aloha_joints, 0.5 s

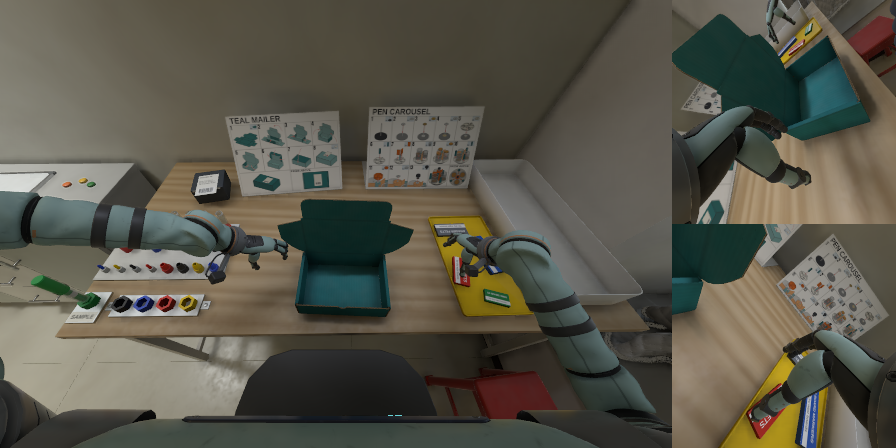R joints 0 39 -2 120 59 -87 39, 401 -328 120, -1 1 -100, 99 11 -1, 81, tips 13 -9 104, 18 86 105, 3 88 105. L joints 78 72 -106 121 63 -21 25, 380 173 140, 3 0 -100, -46 89 -1, 60, tips 13 -3 105, 18 -75 105, 3 -76 106. Torso joints 340. Base. Head 0 49. Camera 90 0 664, 62 0 -78, 0 -100 0
[1.353, 1.255, -1.845, 2.114, 1.103, -0.369, 0.429, 0.75, 0.013, -0.003, 0.105, 0.018, -0.075, 0.105, 0.003, -0.076, 0.106, -0.006, 0.686, -0.027, 2.086, 1.031, -1.520, 0.684, 1.00, 0.013, -0.009, 0.104, 0.018, 0.086, 0.105, 0.003, 0.088, 0.105, 0.340, 0.000, 0.000, 0.000, 0.001, 0.860]

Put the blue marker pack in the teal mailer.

[1.353, 1.255, -1.845, 2.114, 1.103, -0.368, 0.429, 0.75, 0.013, -0.003, 0.105, 0.017, -0.075, 0.105, 0.003, -0.076, 0.106, 0.031, 0.585, 0.008, 2.028, 0.826, -1.652, 0.990, 1.00, 0.013, -0.008, 0.103, 0.018, 0.087, 0.105, 0.004, 0.088, 0.105, 0.340, 0.000, 0.000, 0.000, 0.001, 0.860]
